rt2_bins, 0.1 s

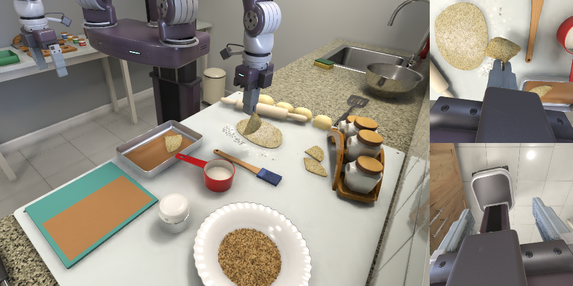R 324 -132 153, 0 0 -100, 0 -100 0, 94. L 184 507 135, 0 0 -100, 95 -32 0, 3. Base. Camera 749 699 458, -71 -37 -60, -49 87 4

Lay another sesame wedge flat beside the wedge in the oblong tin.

0 128 128 128 128 128 128 0 141 115 128 128 128 118 238 128 128 128
